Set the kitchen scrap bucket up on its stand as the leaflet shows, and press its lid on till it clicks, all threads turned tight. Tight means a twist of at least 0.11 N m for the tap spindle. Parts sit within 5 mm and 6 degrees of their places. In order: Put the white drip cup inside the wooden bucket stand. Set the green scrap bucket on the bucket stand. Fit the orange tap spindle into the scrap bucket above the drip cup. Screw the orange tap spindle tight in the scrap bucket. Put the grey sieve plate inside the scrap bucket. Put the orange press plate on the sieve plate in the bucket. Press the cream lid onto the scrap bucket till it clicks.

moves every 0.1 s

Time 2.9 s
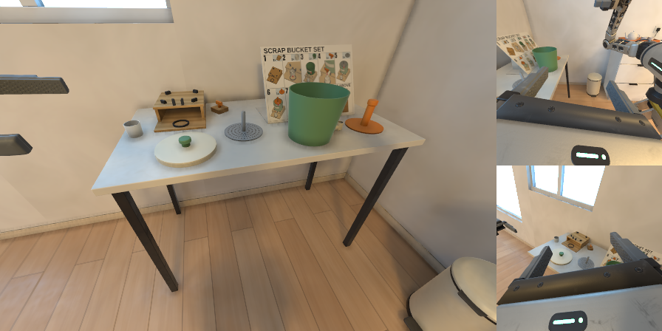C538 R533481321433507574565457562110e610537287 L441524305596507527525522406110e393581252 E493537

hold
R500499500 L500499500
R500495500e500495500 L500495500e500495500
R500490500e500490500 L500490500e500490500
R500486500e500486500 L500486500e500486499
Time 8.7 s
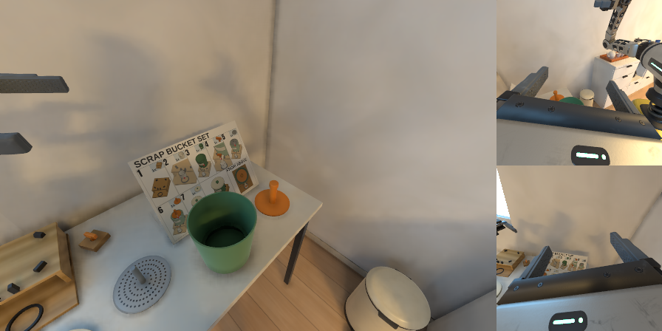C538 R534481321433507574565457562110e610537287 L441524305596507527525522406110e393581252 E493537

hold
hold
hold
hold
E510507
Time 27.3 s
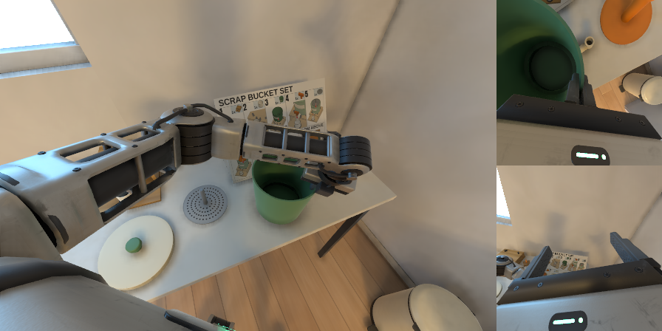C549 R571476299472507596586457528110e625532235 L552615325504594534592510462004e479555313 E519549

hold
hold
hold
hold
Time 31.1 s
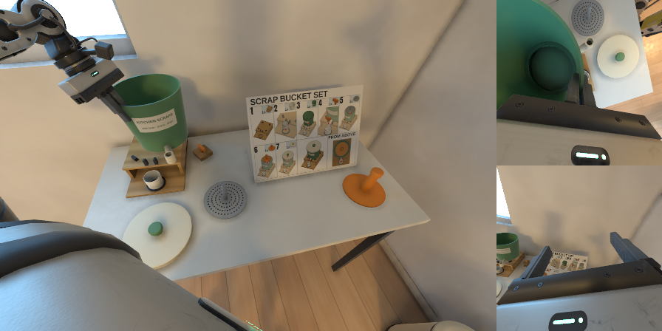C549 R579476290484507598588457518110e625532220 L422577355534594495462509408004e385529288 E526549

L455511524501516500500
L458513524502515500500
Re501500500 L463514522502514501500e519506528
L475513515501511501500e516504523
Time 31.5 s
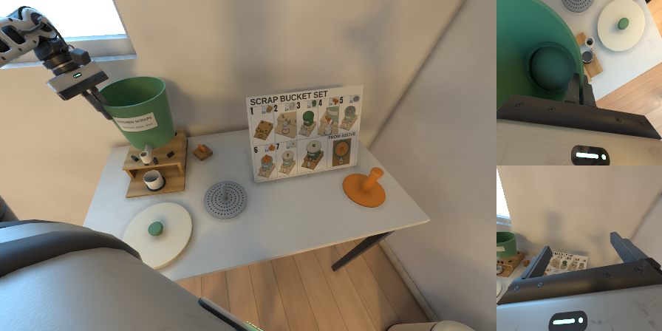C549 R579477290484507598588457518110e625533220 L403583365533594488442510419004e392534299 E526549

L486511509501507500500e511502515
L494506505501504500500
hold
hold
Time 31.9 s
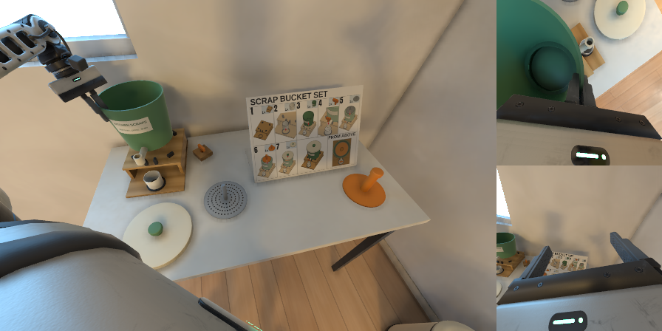C549 R579476290484507598588457518110e625533220 L400586367531594486437509423004e396534304 E526549

hold
L500499500501500499500
hold
hold
hold
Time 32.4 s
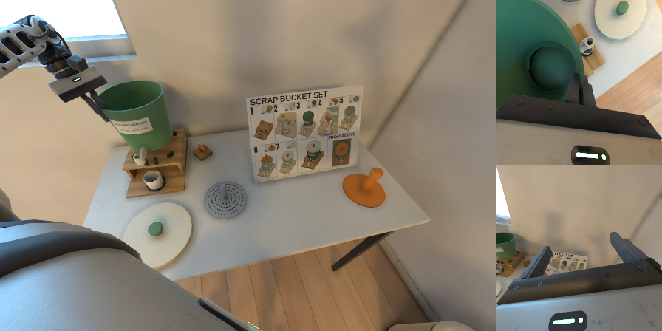C549 R579476290484507598588457518110e625533220 L400586367531594486437510423004e396534304 E526549

L502506499502498499500
L504513497502497499500
L503515497501498499500
L502513499501498499500
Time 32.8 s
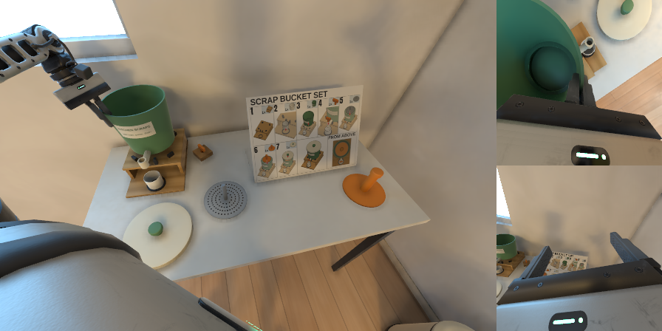C549 R579476290484507598588457518110e625533220 L401591366532594488439511422004e394535302 E526549

L501512500501499499500
L500510499
L500508500
L500507500500500500526
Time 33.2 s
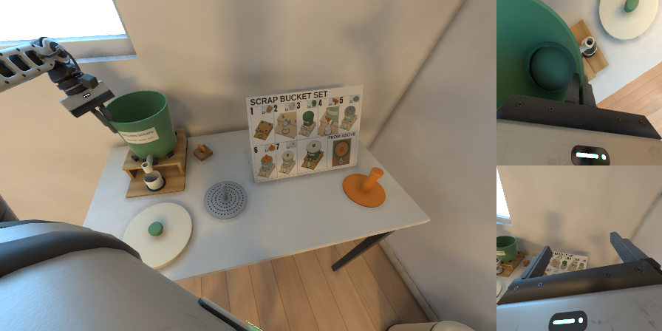C549 R579477290484507598588457518110e625533220 L401596366533594489440511421004e394535302 E526549

L500505500
hold
hold
hold
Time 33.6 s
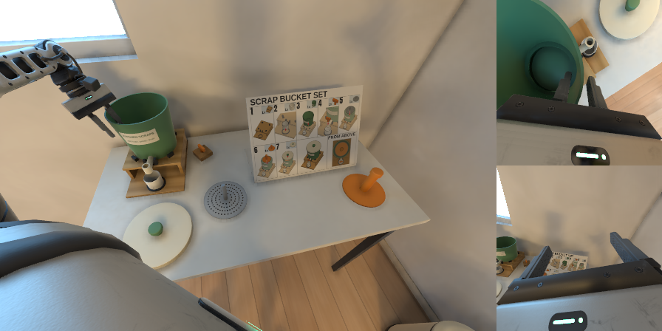C549 R579477290484507598588457518110e625533221 L401597366532594488440511421030e394536302 E526549

hold
hold
hold
L498491500
L496481500
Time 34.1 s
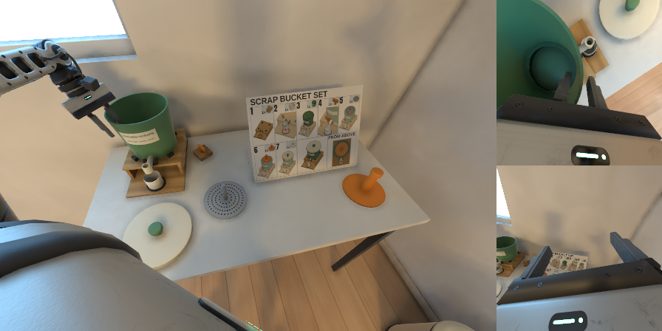C549 R579477290484507598588457518110e625533220 L400596366533594489440511421030e394536302 E526549

L495472501500499500500
L494469501500497500500
L495474502500491500500
L497479505500486500500
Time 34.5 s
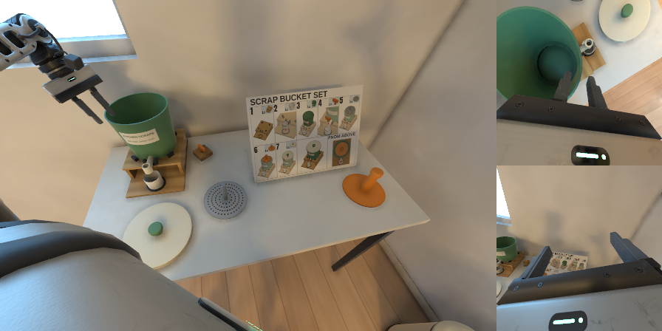C549 R579477290484507598588457517110e625533220 L398584367533594491445512417030e393533301 E526549

L498481507499483500500
L498481509499482500500
L499481510500482500500
L500481510500482501500
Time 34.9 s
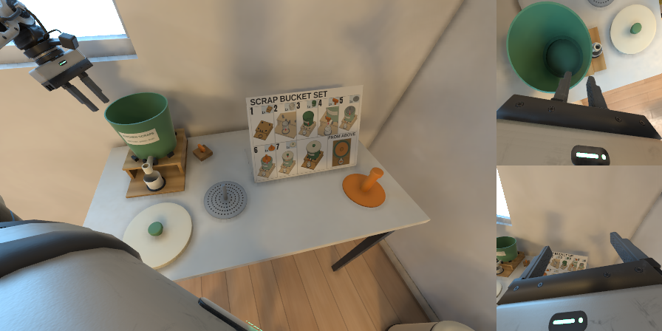C549 R579477290484507598588457518110e625533220 L397576370535594498466511407030e393532301 E526549

L500481510499482501500
L500482510499482500500
L501481510500482500500
L501481509500482500500
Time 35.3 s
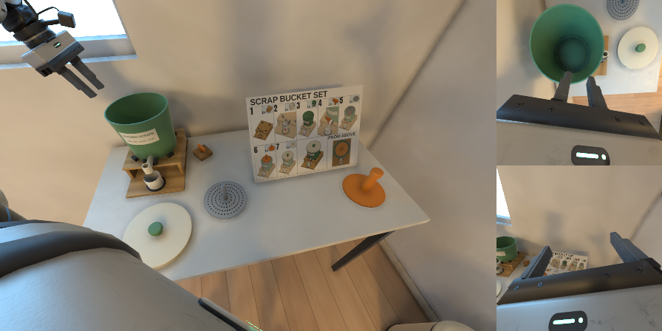C549 R579477290484507598588457518110e625533220 L397568374533594507493510401030e393530301 E526549

L502480507500482500500
L503480505500482500500
L503480501500482500500
L503481498499482500500
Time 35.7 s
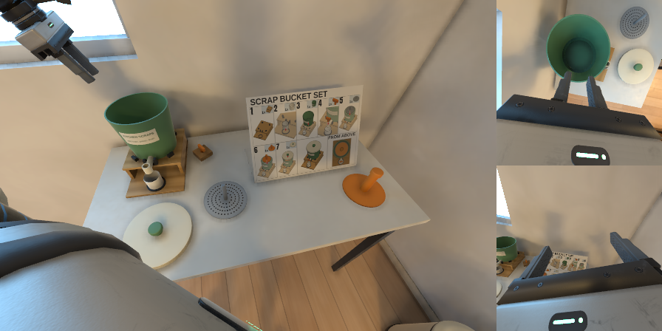C549 R579477290484507598588457518110e625533220 L399558377529594517524510403030e392529300 E526549

L503483493499482500500
L504485488500482500500
L503489484500482500500
L502495482499482500500
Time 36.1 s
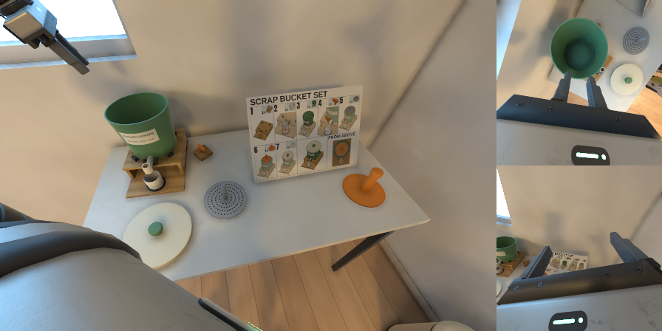C549 R579477290484507598588457518110e625533221 L400552372523594523549509413030e388529294 E526549

L500500481499481499500
L499505481499481499500
L497510484499482499500e489503477
L496514487499482499500e491504480
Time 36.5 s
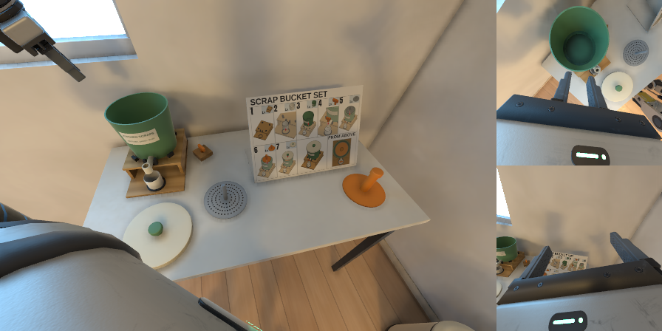C549 R579476290484507598588457518110e625533221 L400553365517595528569508428030e383530283 E526549

L495517491500482500500e494502483
L493519495500482500500e495501486
L492520499499482499500
L492520503499482499500
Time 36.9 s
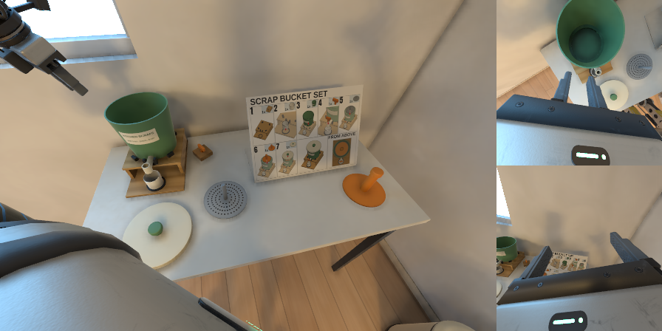C549 R579476290484507598588457518110e625532221 L397561362509595531588507453030e381530277 E526549

L493519505500482500500
L493519505500482500500
L492518505500483500500
L493516506500485500500
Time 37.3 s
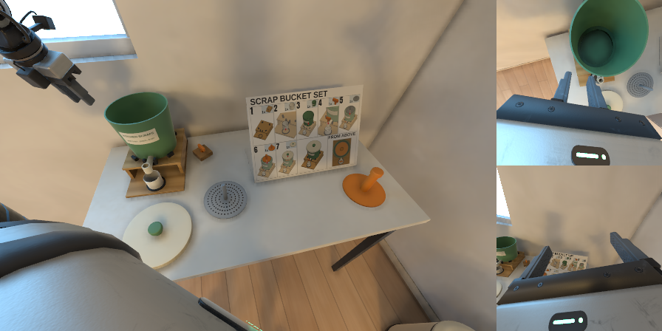C549 R579476290484507598588457518110e625532221 L394569364502595532597507475030e380530276 E526549

L495512505500488500500
L497508504500492500500
hold
L500501500500499500500
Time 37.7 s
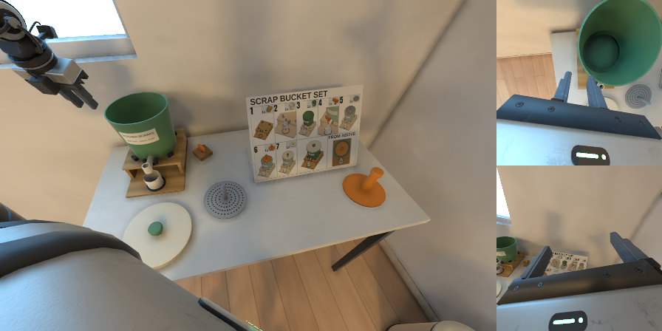C549 R579476290484507598588457518110e625532221 L392573366497595532599507491030e381530278 E526549

hold
hold
B500500499
B500500492
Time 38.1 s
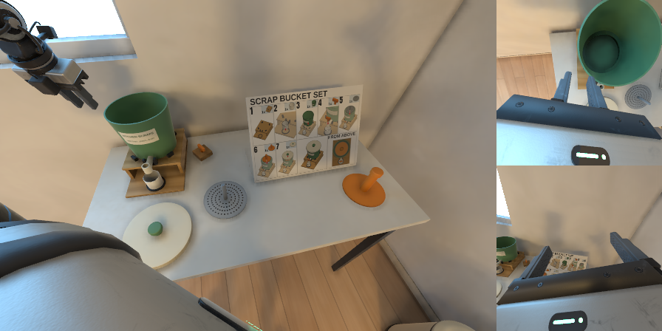C549 R579476290484507598588457518110e625532221 L392574366496595532599507492030e381530277 E526549

B500500478
L501500501 B500500463
R501500499 L502499501 B500500450
R501500499 B500500440
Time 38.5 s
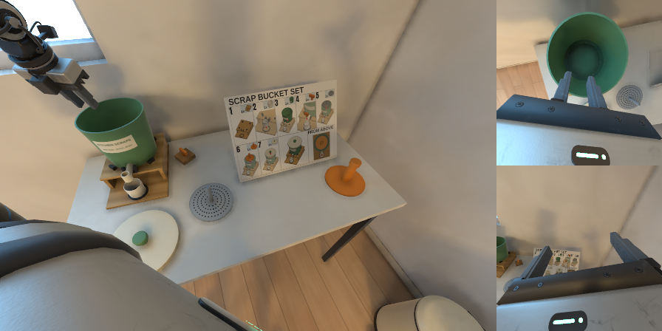C549 R579476290484507598588457517110e625532224 L392573366497595532599506491030e380530275 E526549

L501500500 B500500433
B500500430
B500500431
L500500500 B500500436
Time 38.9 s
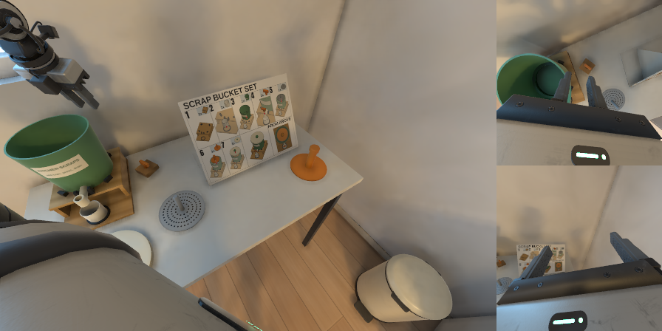C549 R579476290484507598588457518110e625533220 L392573366496595532599507491030e381530278 E526549

R500500500 B500500445
B500500456
L499500500 B500500470
L498500499 B500500486
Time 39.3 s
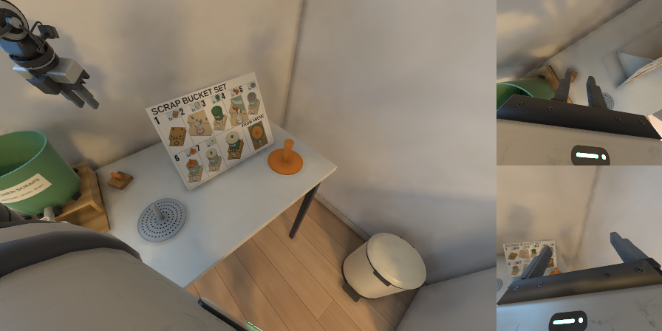C549 R579476290484507598588457518110e625533221 L392573366496595532599507491030e381530278 E526549

R499500501
hold
L500500500
R500500500
hold
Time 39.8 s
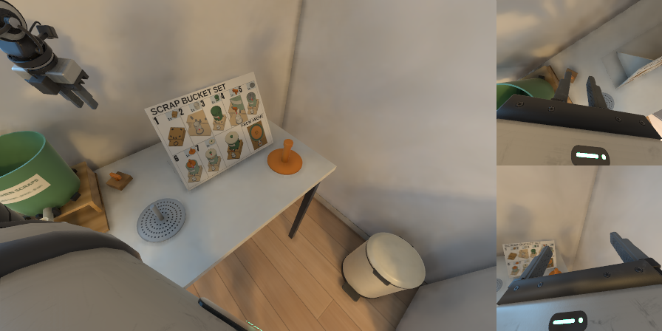C549 R579476290484507598588457517110e625533221 L392573366496595532599507491030e381530278 E526549

hold
L499502500500497500536
L499504500500493500500
L498507501500489500500
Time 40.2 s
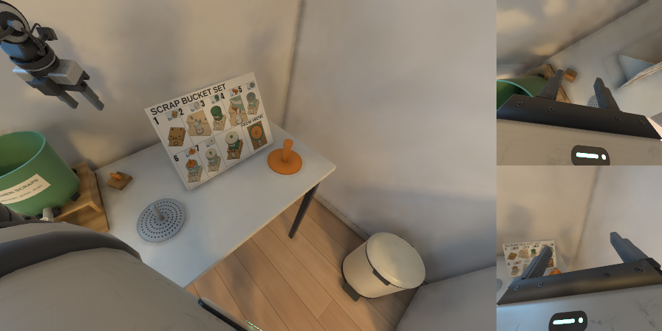C549 R579476290484507598588457517110e625533221 L392575366494595532600507499066e381529278 E526549

L497509501500485500500
L497510501500483499500
L497510501500482499500
L496511500500482500500
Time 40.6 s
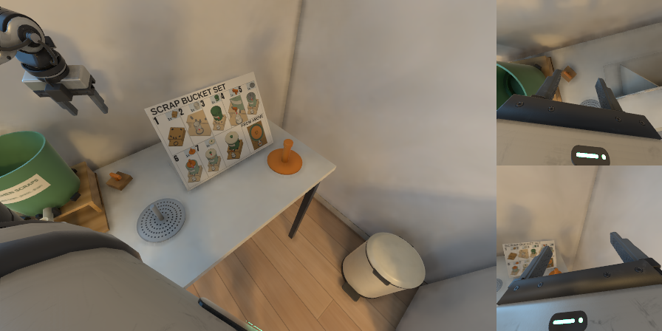C549 R579476290484507598588457518110e625533221 L390579366487595529597506524066e381529280 E526549

L496511500500482500500
L497511500500482499500
L497511500500482500500
L497510500500482500500
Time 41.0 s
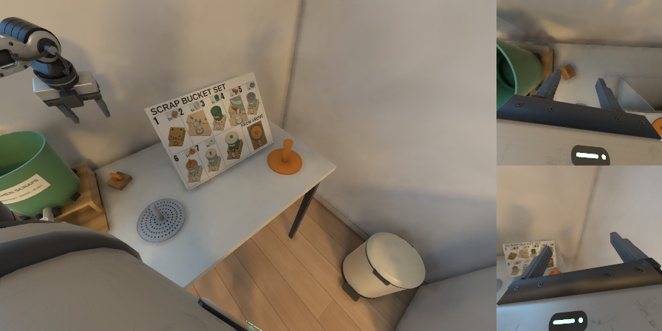C549 R579476290484507598588457518110e625533221 L389584366480595525586505550066e382529282 E526549

L497510500500482500500
L496511499500482499500
L496511499500482499500
L497511500500482500500
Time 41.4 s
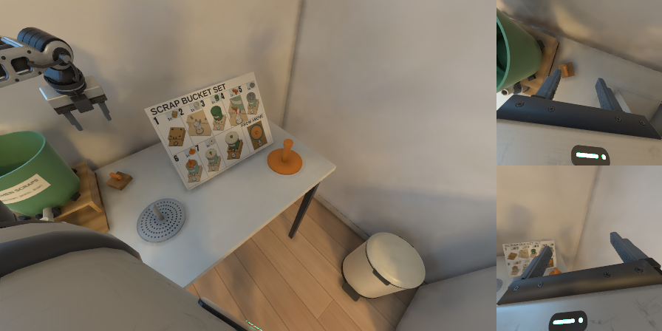C549 R579476290484507598588457518110e625533221 L387589366475595518569504572066e384530286 E526549

L498511500500482500500
L498511499500482500500
L497510498500482500500
L497510499501482500500
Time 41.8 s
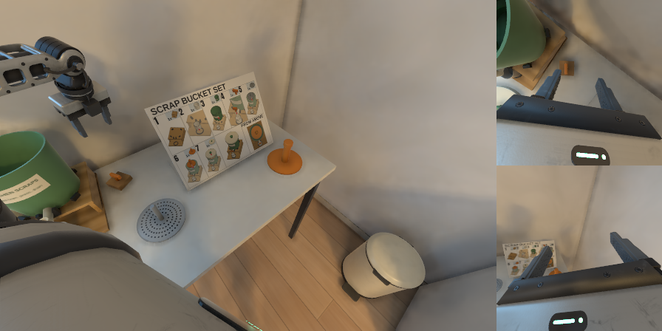C549 R579476290484507598588457518110e625533221 L386593366471595511547504588066e386531290 E526549

L497511499501482500500
L498511499500482499500
L498511498500482499500
L498510498500482500500
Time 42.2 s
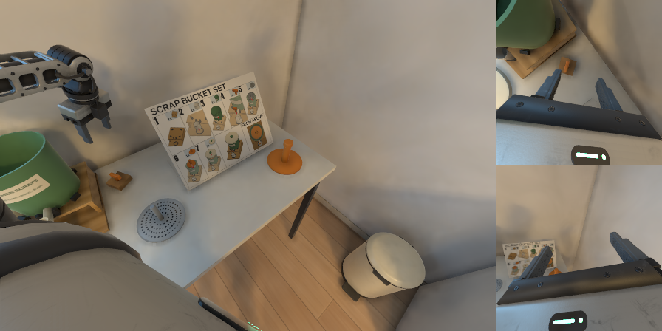C549 R579476290484507598588457518110e625533221 L385598365470595503521503598066e388532293 E526549

L498510498501482500500
L498511498501482500500
L498511497500482500500
L498510497500482500500
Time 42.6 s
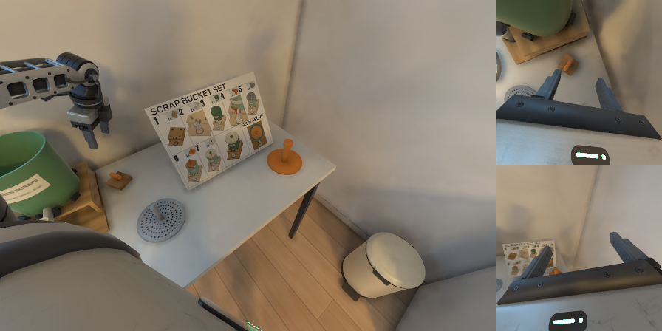C549 R579476290484507598588457518110e625533221 L384603364470595495493503600066e390534297 E526549

L499510497501483500500
L498511497501483500500
L498511497500482500500
L499511497500482500500
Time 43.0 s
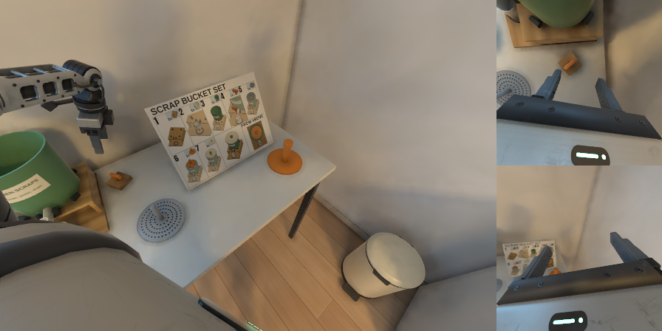C549 R579476290484507598588457518110e625533221 L383608363472595488466502594066e392536299 E526549

L499510496500482500500
L499510495501482500500
L499510495501482500500e503500505
L499510496500482500500
